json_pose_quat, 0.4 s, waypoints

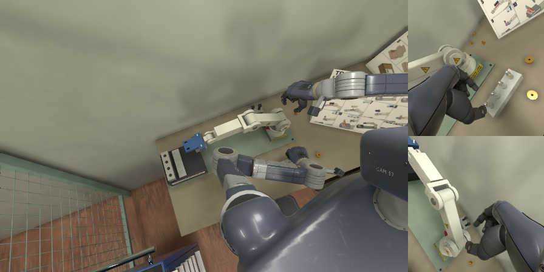R 402 -130 362, 0 0 -100, 91 42 0, 21, tips 15 22 124, 15 72 126, 7 43 74, -10 40 66, -22 39 60. L 235 -122 152, 1 3 -100, -91 42 0, 22, tips 15 -21 124, 15 -72 126, 6 -44 75, -10 -40 66, -22 -39 59. Base. Camera 98 245 1065, 41 -3 -91, -34 -93 -13
{"right": {"position": [0.402, -0.130, 0.362], "rotation": [0.002, 0.537, 0.844, 0.000], "gripper": 0.021, "thumb": [0.015, 0.022, 0.124], "index": [0.015, 0.072, 0.126], "middle": [0.007, 0.043, 0.074], "ring": [-0.010, 0.040, 0.066], "little": [-0.022, 0.039, 0.060]}, "left": {"position": [0.235, -0.122, 0.152], "rotation": [0.011, -0.539, 0.842, 0.008], "gripper": 0.022, "thumb": [0.015, -0.021, 0.124], "index": [0.015, -0.072, 0.126], "middle": [0.006, -0.044, 0.075], "ring": [-0.010, -0.040, 0.066], "little": [-0.022, -0.039, 0.059]}, "base": [0.000, 0.000, 0.000]}

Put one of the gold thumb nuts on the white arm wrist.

{"right": {"middle": [0.006, 0.044, 0.073], "little": [-0.021, 0.039, 0.060]}, "left": {"position": [0.181, -0.200, 0.040], "rotation": [0.001, -0.499, 0.866, 0.000], "gripper": 0.021, "thumb": [0.016, -0.021, 0.125]}}
